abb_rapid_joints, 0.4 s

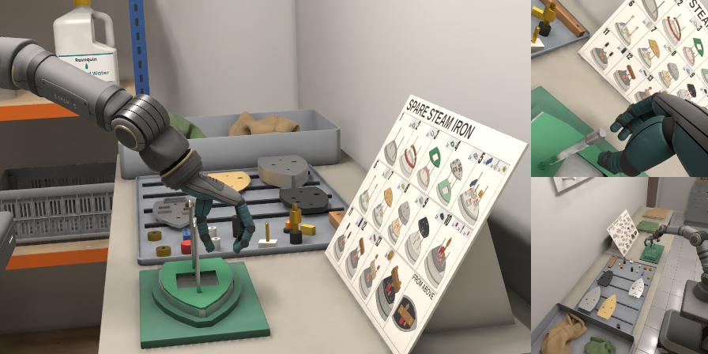R joints 48 43 13 70 20 40 -48, 551 -313 84, 0 1 -100, 100 -8 0, 26, tips 13 20 105, 18 59 106, 3 58 105. Torso joints 464. Base. Camera 454 -1470 467, 14 96 -24, 99 -15 -4
MoveAbsJ [47.7,42.7,12.7,69.8,20.0,39.6,-48.0], vmax, fine, tool0;
g_MoveTo 26.3;
Set_thumb [12.6,19.9,104.6];
Set_index [18.0,59.2,105.8];
Set_middle [3.1,58.5,105.3];
Set_torso [464.1];
Set_base [0.0,0.0,0.0];

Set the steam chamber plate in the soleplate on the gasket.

MoveAbsJ [47.5,42.3,12.6,69.3,19.9,40.5,-47.5], vmax, fine, tool0;
g_MoveTo 26.6;
Set_thumb [12.7,19.2,104.6];
Set_index [17.6,61.2,106.3];
Set_middle [3.1,57.0,104.2];
Set_base [0.1,0.0,0.0];
